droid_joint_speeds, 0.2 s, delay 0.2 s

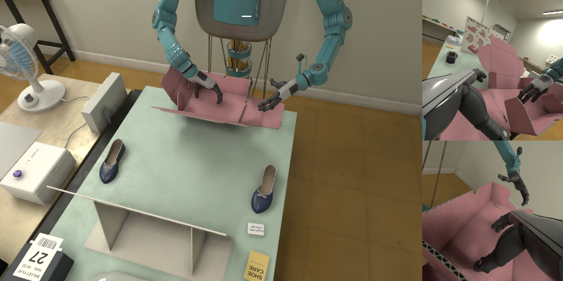R joints 32 15 -40 81 60 -73 -57, 429 -43 17, -1 1 -100, 2 100 1, 83, tips 15 -2 125, 21 96 126, 4 96 125. L joints 1 38 -15 92 109 -43 -12, 408 182 72, -10 -90 -43, -99 11 0, 96, tips 15 36 106, 22 -130 107, 4 -130 108. Torso joints 369. Base. Camera 1296 244 850, -60 -19 -78, -28 96 -3

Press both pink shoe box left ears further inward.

[-0.01, 0.00, 0.00, 0.02, -0.01, 0.00, 0.02, 0.14, -0.004, -0.007, -0.003, 0.000, 0.000, 0.000, 0.000, 0.000, 0.000, 0.33, -0.62, -0.09, -0.46, 0.12, 0.07, -0.07, 0.00, 0.000, 0.000, 0.000, 0.000, 0.000, 0.000, 0.000, 0.000, 0.000, 0.000, 0.000, 0.000, 0.00]
